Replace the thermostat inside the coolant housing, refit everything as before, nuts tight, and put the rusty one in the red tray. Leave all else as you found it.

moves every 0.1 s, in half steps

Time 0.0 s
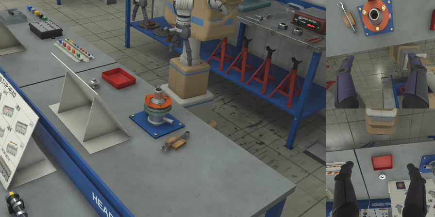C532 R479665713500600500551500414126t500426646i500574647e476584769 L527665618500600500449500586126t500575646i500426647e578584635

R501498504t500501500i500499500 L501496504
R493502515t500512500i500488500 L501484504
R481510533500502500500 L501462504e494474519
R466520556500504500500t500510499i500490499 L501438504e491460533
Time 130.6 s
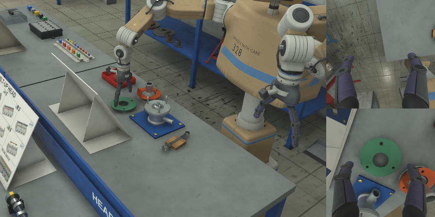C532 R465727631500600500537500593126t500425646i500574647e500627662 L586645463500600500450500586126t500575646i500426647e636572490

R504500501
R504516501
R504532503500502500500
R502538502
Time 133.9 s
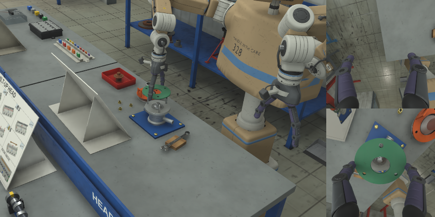C532 R505700601500600500537500593117t500433647i500566648e503609651 L586645463500600500450500586126t500575646i500426647e636572490

R518530489
R506528499
R502514502
hold
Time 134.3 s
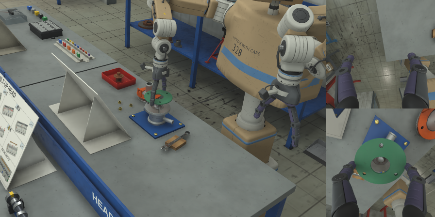C532 R506705600500600500537500593117t500433647i500566648e502612649 L586645463500600500450500586126t500575646i500426647e636572490

hold
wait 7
R501498504
hold
hold
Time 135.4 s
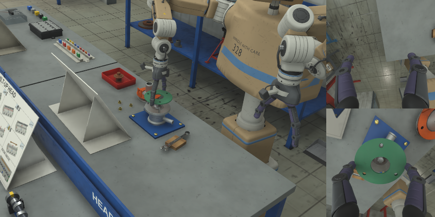C532 R506705600500600500537500593117t500433647i500566648e502612649 L586645463500600500450500586126t500575646i500426647e636572490

hold
R502500502
R501504504500502500500
R501506504
R501508504
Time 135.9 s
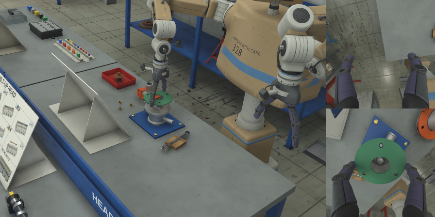C532 R506707601500600500538500593117t500433647i500566648e502613649 L586645463500600500450500586126t500575646i500426647e636572490

R502508502
R502506502
R502504502
hold
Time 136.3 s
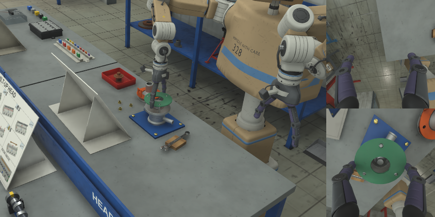C532 R506708601500600500538500593117t500433647i500566648e502614649 L586645463500600500450500586126t500575646i500426647e636572490

hold
hold
R502508502
R502522502
R502528502
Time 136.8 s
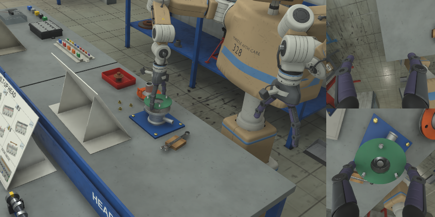C532 R506712601501600500538500593117t500433647i500566648e502616648 L586645463500600500450500586126t500575646i500426647e636572490

R502528502
R502524502
R502516502
R502508502
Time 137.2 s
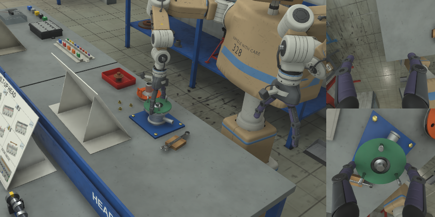C532 R506717601501600500538500593117t500433647i500566648e502620647 L586645463500600500450500586126t500575646i500426647e636572490

hold
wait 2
R502498502t500507502i500490502
R502500502t500499500i500500501
Rt500498500i500502500
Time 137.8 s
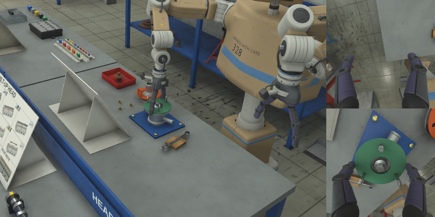C532 R506717601500600500538500593120t500431646i500568648e501620647 L586645463500600500450500586126t500575646i500426647e636572490

R502496502t500496500i500503500
R502486502
R502474502t500497500
R502470502t500498500i500502500
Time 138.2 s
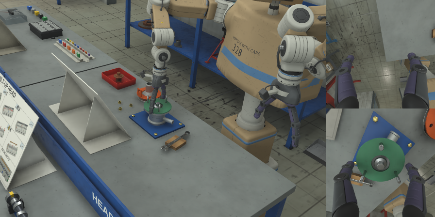C532 R506714600500600500538500593126t500427646i500571648e502619648 L586645463500600500450500586126t500575646i500426647e636572490

R501474504i500502499
Rt500499500i500502499
R502494502i500502499
hold
hold
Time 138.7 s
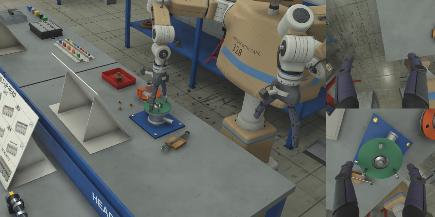C532 R506712601500600500538500593126t500425646i500573647e502617648 L586645463500600500450500586126t500575646i500426647e635572490

R502476502t500506500i500494500
R501454506500502500500t500512500i500488500
R498450520500506500500i500489500
R494462538500510500500t500509499i500490499
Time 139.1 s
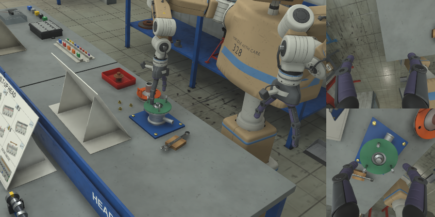C532 R506704603500600500540500591108t500437647i500561647e502613651 L586645463500600500450500586126t500575646i500426647e636572490

R488476559500514500500t500507499i500489499
R485492574502520500500t500506500i500489500
R483502584502522500500t500506500i500488500e501498574
R484504587500522500500t500507500i500487500
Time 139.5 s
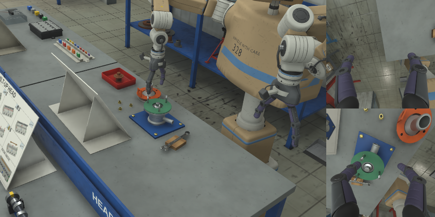C532 R502703618500600500553500585085t500446646i500547647e502611665 L586645463500600500450500586126t500575646i500426647e635572490

R484502589500524500500t500508500i500488500
R484502587500524498500t500508500i500490500
R484502589502524498500t500508500i500495500
R484502587502522500500t500508500i500496500
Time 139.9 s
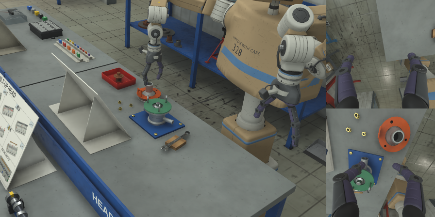C532 R499703636501600500567500575064t500456646i500537647e505614683 L586645463500600500450500586126t500575646i500426647e635572490

R484502587502524502500t500508500
R485504583500522500500t500501500i500497500
R488516567500518500500t500504500i500491499
R492528551502514500500t500502500i500497500
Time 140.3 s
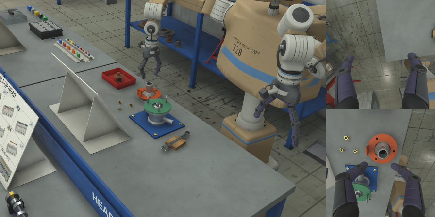C532 R495706652500600500577500564053t500461646i500531646e511618698 L586645463500600500450500586126t500575646i500426647e635572490

R496536528502508500500t500508499i500492499
R498536510t500502500i500505500e495510493
R502524500
hold
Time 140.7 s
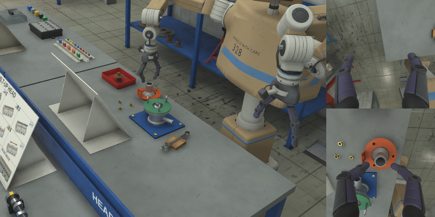C532 R495713654501600500578499562052t500465646i500533646e512620699 L586645463500600500450500586126t500575646i500426647e635572490

hold
hold
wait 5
R502496498
hold
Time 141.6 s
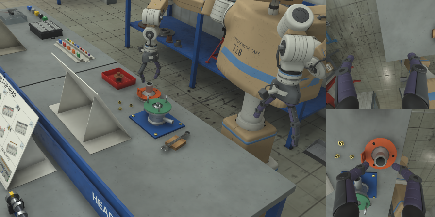C532 R495713654500600500578500562054t500464646i500535646e512620699 L586645463500600500450500586126t500575646i500426647e635572490

hold
hold
R504510499
R504524499500498500500
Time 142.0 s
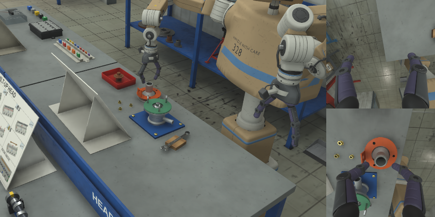C532 R495714654500600500578500562054t500464646i500535646e511620699 L586645463500600500450500586126t500575646i500426647e635572490

R504536499500496500500
R502540500
R502534500
R502524500
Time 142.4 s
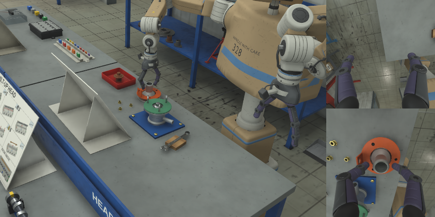C532 R495722653501600500577499564054t500464646i500535646e510624696 L586645463500600500450500586126t500575646i500426647e635572490

R504510501
hold
hold
R502498500
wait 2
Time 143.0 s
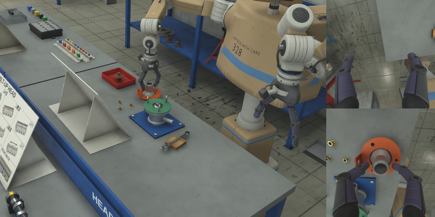C532 R495723654500600500577500564054t500464646i500535646e510625696 L586645463500600500450500586126t500575646i500426647e635572490

hold
R502496502t500512500i500489501
R500496502
Rt500512500i500488500
R502498500t500504499i500494499
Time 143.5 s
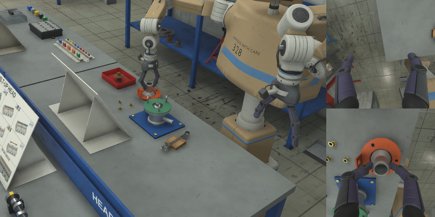C532 R495723654500600500577500564034t500475646i500526647e510625696 L586645463500600500450500586126t500575646i500426647e635572490

Rt500510497i500484495
Rt500519492i500472488
Rt500523490i500467485
hold
Rt500524490i500466484
Ri500466485
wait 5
R502492500
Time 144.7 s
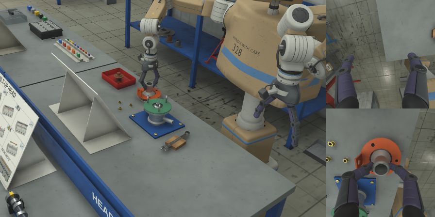C532 R495723654500600500577500564030t500477645i500524646e510625696 L586645463500600500450500586126t500575646i500426647e635572490

R502474500
R502450500
R502422498
R504400491
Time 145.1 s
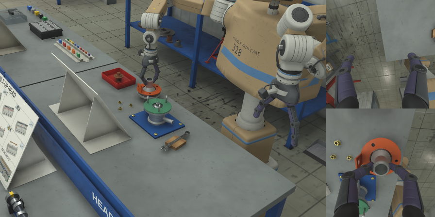C532 R495715654500600500577500564030t500477645i500524646e512622699 L586645463500600500450500586126t500575646i500426647e635572490

R508402469e495454483
R513418446e482448456
R518436422e474442429
R521448406e473442413
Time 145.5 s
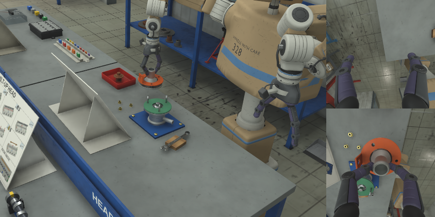C532 R497699644500600500577500564030t500477645i500524646e509611692 L586645463500600500450500586126t500575646i500426647e635572490

R524456403500502500500e476454405
R524458401e482460407
R524456401e491456402
R524456401e501452402
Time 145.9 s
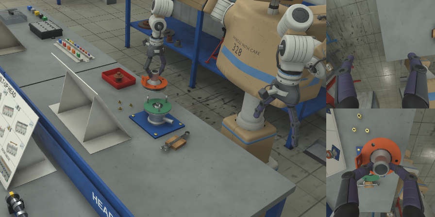C532 R502691623500600501578499563030t500477645i500524646e505602672 L586645463500600500450500586126t500575646i500426647e636572490

R521456404e507462405
R520462412e509474414
R516478430498502500500e508488430
R514496450e504500448
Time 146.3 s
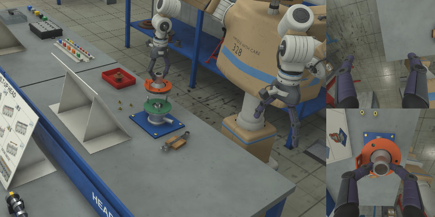C532 R505685604500600501578499562030t500477645i500524646e507596655 L586645463500600500450500586126t500575646i500426647e636572490

R508514473e499512465
R504526491e496516481
R502520502
hold
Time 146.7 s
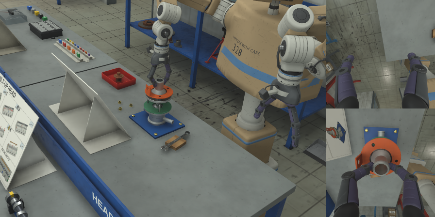C532 R506689600500600500578499562030t500477645i500524646e507598650 L586645463500600500450500586126t500575646i500426647e636572490

R502494502
hold
hold
hold
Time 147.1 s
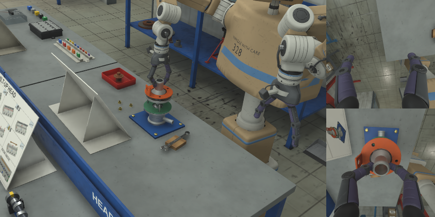C532 R506689600500600500578500562030t500477645i500524646e506598650 L586645463500600500450500586126t500575646i500426647e636572490

hold
hold
hold
R501494504
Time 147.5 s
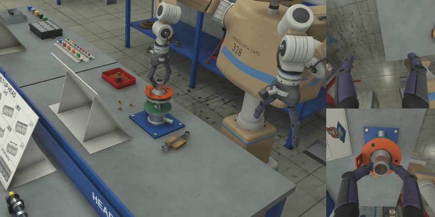C532 R506689600500600500578500562030t500477645i500524646e506598650 L586645463500600500450500586126t500575646i500426647e636572490

hold
R501494504
hold
hold
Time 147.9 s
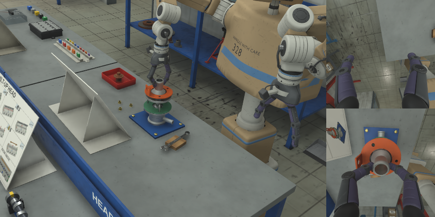C532 R506690600500600500578500562030t500477645i500524646e506598650 L586645463500600500450500586126t500575646i500426647e636572490

R502498502500498500500
R502502502
R502504502500498502500
R502504502500498502500
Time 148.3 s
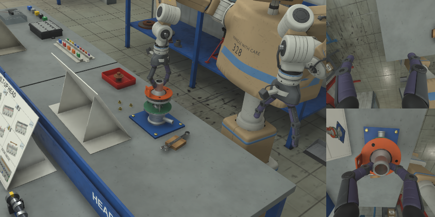C532 R506691600500600500578500563030t500477645i500524646e506599650 L586645463500600500450500586126t500575646i500426647e636572490

R502506502
R502504502
R502502502
hold
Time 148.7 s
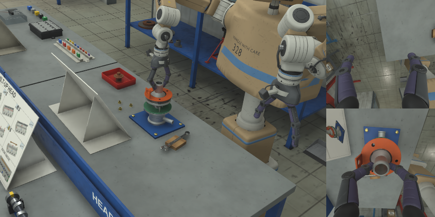C532 R506693600500600500577500564030t500477645i500524646e506600650 L586645463500600500450500586126t500575646i500426647e636572490

R502494502
hold
R502494502
R502502502
R502510502
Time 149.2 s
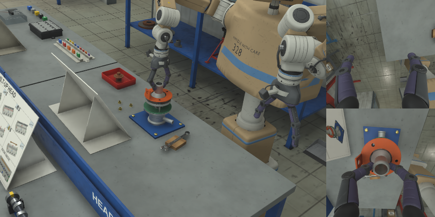C532 R506694600500600500577500564030t500477645i500524646e506601650 L586645463500600500450500586126t500575646i500426647e636572490

R502514502
R502514502
R502512502
R502512502
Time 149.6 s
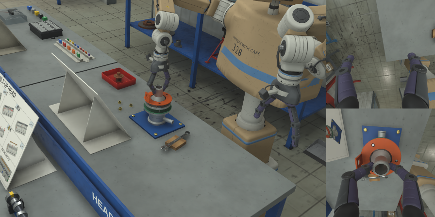C532 R506698600500600500577500564030t500477645i500524646e505603649 L586645463500600500450500586126t500575646i500426647e636572490

R502510502
R502508502
R502502502
hold
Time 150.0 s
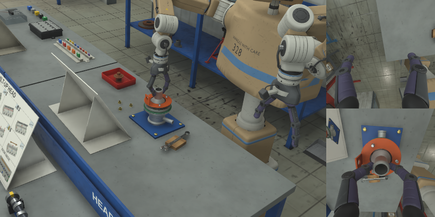C532 R506701600500600500577500564030t500477645i500524646e504605648 L586645463500600500450500586126t500575646i500426647e636572490

hold
R502498502500500500500t500518494i500473490
R502500502t500506498i500490497
Rt500499500i500501500
Rt500497500i500503500
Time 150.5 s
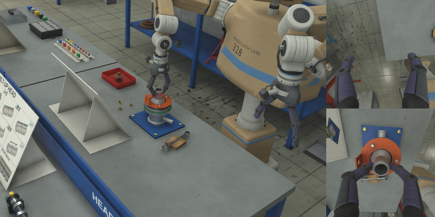C532 R506701600500600500577500564033t500476646i500525646e504605648 L586645463500600500450500586126t500575646i500426647e636572490

Rt500496500i500505500
R502496502t500492500i500507500
R502486502i500505500
R501474504t500496500i500502500
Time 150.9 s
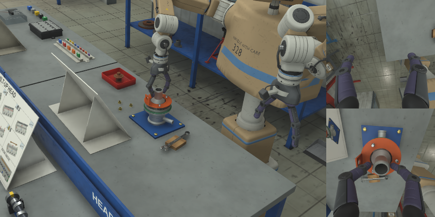C532 R506700600500600500577500564047t500468646i500532647e504605648 L586645463500600500450500586126t500575646i500426647e636572490

R501472504
R504476503
R502484500
R502492502
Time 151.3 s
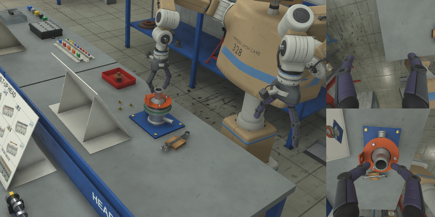C532 R506695600500600500577500564048t500467646i500532647e505602649 L586645463500600500450500586126t500575646i500426647e636572490

hold
hold
R489506516500496500500t500511500i500488500
R476516530500490500500
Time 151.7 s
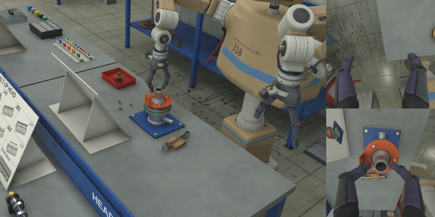C532 R504697602500600500576500565037t500473646i500527647e505602650 L586645463500600500450500586126t500575646i500426647e636572490

R458526547500486500500t500505500i500496500
R446532556500482500500t500506498i500490497
R438538565500480500500t500503500i500497500
R437540569500478502500t500507498i500488497
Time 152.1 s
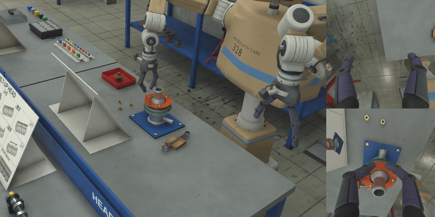C532 R493704614501600501566499575022t500480645i500519646e503607658 L586645463500600500450500586126t500575646i500426647e636572490

R435540570500478502500t500514495i500479492e492536547
R435540568500478502500t500502500i500496499e494540542
R437546567500478500500t500494503i500509504e495544536
R445550560500480502500e496546522
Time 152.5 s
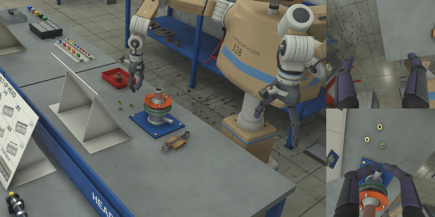C532 R479714628501600500554499584015t500482645i500514645e501615668 L586645463500600500450500586126t500575646i500426647e636572490

R463560541500486502500e495556513
R479568524500492502500e495552495
R491562513e497544487
R498542502i500501500
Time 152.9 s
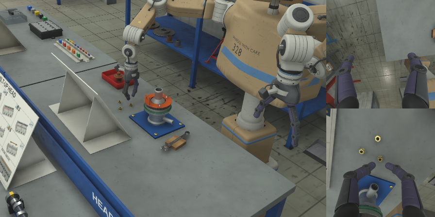C532 R474727632501600500549499587022t500480646i500519647e501625669 L586645463500600500450500586126t500575646i500426647e636572490

R502522498
R504504501
hold
hold
